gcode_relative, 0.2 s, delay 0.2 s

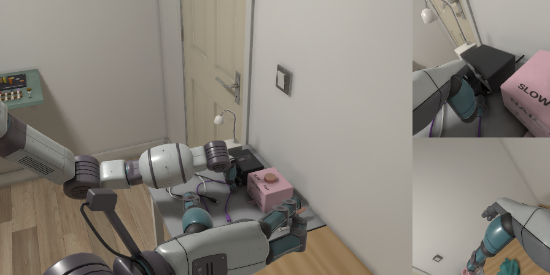R 628 -307 611, 30 92 -26, 95 -31 2, 119, tips 21 -14 152, 30 130 154, 6 130 155. L 760 535 -2, 22 -2 -98, -6 -100 1, 1, tips 24 -42 132, 27 -72 135, 9 -54 92. Base. Camera 541 -753 994, 8 85 -51, 99 -10 -1

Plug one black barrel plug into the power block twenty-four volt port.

T2 G91 G1 X-2.5 Y-0.6 Z4.3 A0.0 B0.0 C0.0 S0.0
T2 M100 (index) 0.2 1.4 0.3
T2 M100 (middle) 0.0 -0.3 -3.3
